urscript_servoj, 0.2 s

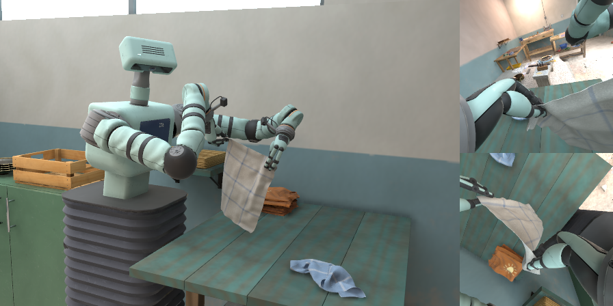R joints 78 26 -36 130 118 -121 -107, 340 73 1134, 25 92 -31, -8 -30 -95, 0, tips 11 33 106, 18 41 105, 3 43 107. L joints 76 45 -47 85 132 -83 20, 509 37 1063, -36 -26 -90, -47 88 -6, 0, tips 12 -32 106, 19 -42 106, 2 -42 107. Torso joints 249. Base. Camera 926 -1256 1324, -39 91 -16, 92 40 3
servoj([1.3556, 0.4490, -0.6229, 2.2610, 2.0600, -2.1042, -1.8658]) # right
rq_move(255) # right
set_thumb([0.011, 0.033, 0.106]) # right
set_index([0.018, 0.041, 0.105]) # right
set_middle([0.003, 0.043, 0.107]) # right
servoj([1.3273, 0.7859, -0.8156, 1.4825, 2.3038, -1.4468, 0.3500]) # left
rq_move(255) # left
set_thumb([0.012, -0.032, 0.106]) # left
set_index([0.019, -0.042, 0.106]) # left
set_middle([0.002, -0.042, 0.107]) # left
set_torso([0.249])
set_base([0.000, 0.000, 0.0000])

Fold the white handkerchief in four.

servoj([1.3901, 0.4084, -0.6814, 2.2320, 2.0516, -2.1009, -1.8443]) # right
set_thumb([0.013, 0.048, 0.102]) # right
set_index([0.017, 0.033, 0.101]) # right
set_middle([0.004, 0.037, 0.104]) # right
servoj([1.3540, 0.8148, -0.8046, 1.4606, 2.3582, -1.5561, 0.2591]) # left
set_thumb([0.014, -0.048, 0.101]) # left
set_index([0.017, -0.034, 0.103]) # left
set_middle([0.003, -0.037, 0.104]) # left
set_base([0.000, 0.000, -0.0002])
